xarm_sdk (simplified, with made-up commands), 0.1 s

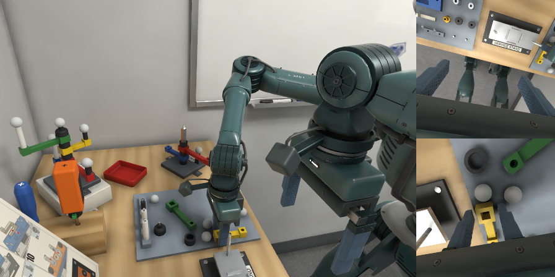R 448 -157 27, 0 0 -100, -5 -100 0, 38. L 414 78 271, 0 0 -100, 0 -100 0, 110. Base. Camera 645 306 555, -28 -84 -47, -96 29 5
right.set_servo_cartesian([448.1, -156.8, 27.2, -179.9, 0.1, -2.9])
right.set_gripper_position(296)
left.set_servo_cartesian([413.9, 77.7, 271.4, 180.0, 0.0, 0.0])
left.set_gripper_position(850)
base.move(0.0, 0.0, 0.0)

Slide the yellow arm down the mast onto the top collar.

right.set_servo_cartesian([448.0, -156.9, 22.8, -179.8, 0.0, -2.9])
base.move(-0.1, 0.0, 0.0)
